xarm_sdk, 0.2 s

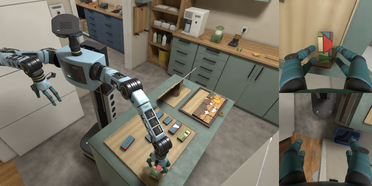R 348 28 1169, 0 0 -100, 0 100 0, 112, tips 19 -66 131, 19 66 131, -19 66 131, -19 -66 131. L 302 715 922, 0 0 -100, 4 100 0, 51, tips 18 34 131, 19 -33 131, -19 -33 131, -19 33 131. Base. Camera 686 782 1787, -67 -33 -66, -46 89 2
right.set_servo_cartesian([347.9, 28.4, 1169.1, -179.9, -0.2, 180.0])
right.set_gripper_position(850)
right.move_thumb(18.6, -65.8, 131.2)
right.move_index(18.6, 65.7, 131.2)
right.move_middle(-18.6, 65.7, 131.2)
right.move_ring(-18.6, -65.7, 131.2)
left.set_servo_cartesian([302.2, 714.9, 922.0, -179.8, -0.1, 177.5])
left.set_gripper_position(387)
left.move_thumb(18.4, 33.7, 130.7)
left.move_index(18.6, -33.4, 130.9)
left.move_middle(-18.6, -33.5, 131.0)
left.move_ring(-18.6, 33.4, 130.8)
base.move(0.0, 0.0, 0.0)

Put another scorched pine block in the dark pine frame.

right.set_servo_cartesian([347.6, 28.8, 1169.2, -179.9, -0.1, 180.0])
left.set_servo_cartesian([303.3, 714.4, 897.6, -179.8, -0.1, 177.5])
left.set_gripper_position(400)
left.move_thumb(18.4, 34.4, 130.7)
left.move_index(18.6, -34.4, 130.9)
left.move_middle(-18.6, -34.5, 131.0)
left.move_ring(-18.6, 34.4, 130.8)
base.move(0.1, 0.0, 0.0)
